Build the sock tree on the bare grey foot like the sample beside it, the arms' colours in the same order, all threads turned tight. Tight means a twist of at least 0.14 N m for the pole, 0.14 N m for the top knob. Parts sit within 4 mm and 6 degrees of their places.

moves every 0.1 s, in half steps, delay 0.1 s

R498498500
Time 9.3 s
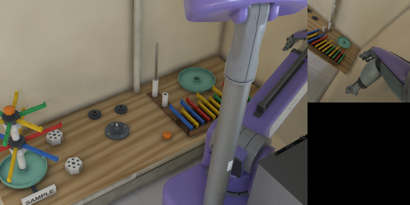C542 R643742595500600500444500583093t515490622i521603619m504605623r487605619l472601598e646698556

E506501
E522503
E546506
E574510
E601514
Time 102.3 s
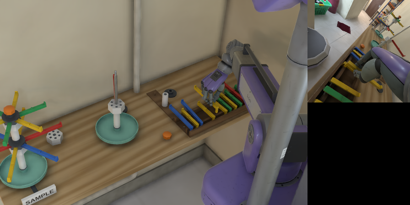C542 R568798593500600501421501438006t515537621i523559622m506558623r492530572l483531563e592744589

R386442475502484501500r500499496l500499496
R383446487501492503500r500499496
R382448493500496504500
R380448499499500506500r500500496l501501498
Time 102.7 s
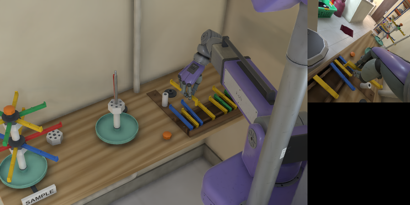C542 R544786589501600503428503430006t515537622i523559622m506558623r492529568l483530559e570733585

R381450502501502507500
R379450505500504509500
R381452506500506509500r500500497
R379454505499506506500
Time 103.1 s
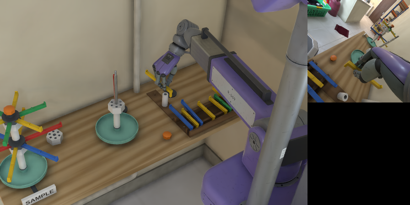C542 R519776589497600503428500431006t515537622i523559622m506558623r492529565l483531557e550725586

R378454503499504506500
R378460498499500506500
R377464495499496506500
R376476484498486504500
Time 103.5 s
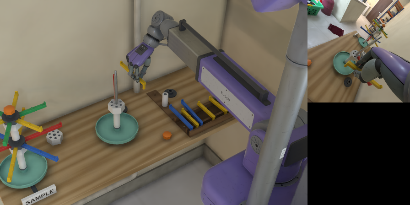C542 R493767589494600503427498432006t515537622i523559622m506558623r492529564l483531557e529718588

R377490471498476499500
R389514455498462495500
R409532444497452492500
R447542448499460493500
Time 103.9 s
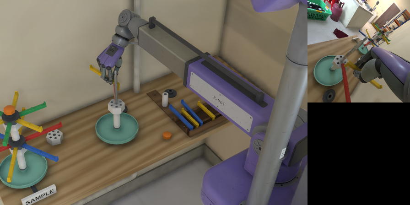C542 R468767582497600500444498417006t515537622i523559622m506558623r492529564l483531557e502716588

R483540460500474496500
R502524477
hold
hold
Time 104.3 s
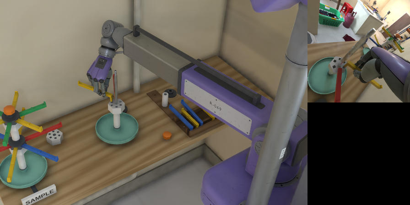C542 R463775575500600500458500409006t515537622i523559622m506558623r492529564l483531557e489723583

hold
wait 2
R506496501
hold
hold
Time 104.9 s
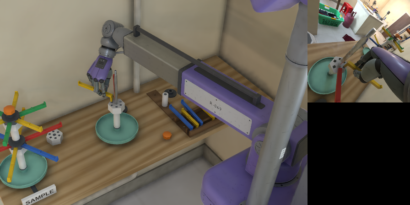C542 R464774575500600500458499409006t515537622i523559622m506558623r492529564l483531557e490723583

hold
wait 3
R502500505492492503500t501520491i499491497
R502502510485486504500
R503504508488488503500
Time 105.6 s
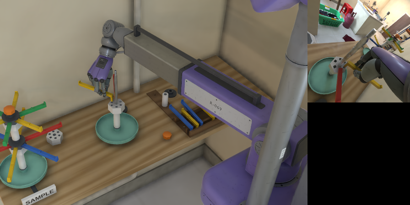C542 R464774575499600498459498409006t515537622i523559622m506558623r492529564l483531557e490724585

R502504501
R500504496
R501506494
R502508496
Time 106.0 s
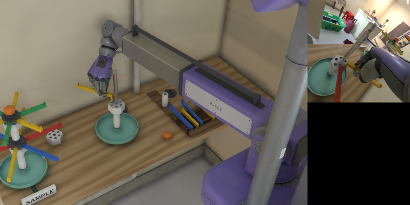C542 R463776576498600492464492407006t515537622i524559622m507559623r492529564l483531557e488726588

R501508498
R503506499
hold
R503498499
